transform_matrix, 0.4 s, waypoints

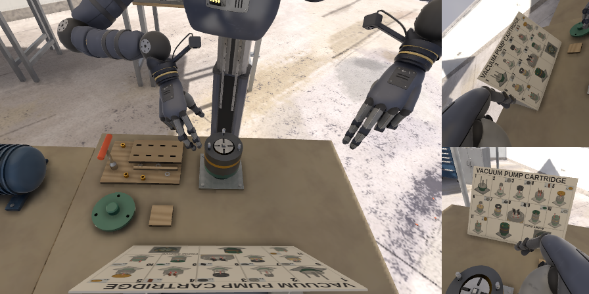R 431 8 1047, -9 53 -85, 99 17 0, 96, tips 15 -12 123, 24 106 124, 6 106 126, -10 40 66, -21 39 59. L 422 370 1150, 0 0 -100, -91 42 0, 96, tips 15 12 123, 23 -105 125, 7 -106 126, -10 -40 66, -21 -39 60. Base. Camera 864 145 1490, -65 -11 -75, -23 97 6
right matrix: -0.141 0.986 -0.088 0.431 0.835 0.166 0.525 0.008 0.533 0.001 -0.846 1.047; gripper: 0.096; thumb: 0.015 -0.012 0.123; index: 0.024 0.106 0.124; middle: 0.006 0.106 0.126; ring: -0.010 0.040 0.066; little: -0.021 0.039 0.059
left matrix: -0.422 -0.906 0.000 0.422 -0.906 0.422 0.004 0.370 -0.004 0.002 -1.000 1.150; gripper: 0.096; thumb: 0.015 0.012 0.123; index: 0.023 -0.105 0.125; middle: 0.007 -0.106 0.126; ring: -0.010 -0.040 0.066; little: -0.021 -0.039 0.060
base: 0.000 0.000 0.000

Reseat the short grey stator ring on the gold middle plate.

right matrix: -0.234 0.971 -0.053 0.448 0.944 0.240 0.228 0.095 0.234 0.003 -0.972 1.026; thumb: 0.015 -0.012 0.124; index: 0.023 0.107 0.124; ring: -0.010 0.040 0.065
left index: 0.023 -0.106 0.124; little: -0.021 -0.039 0.059
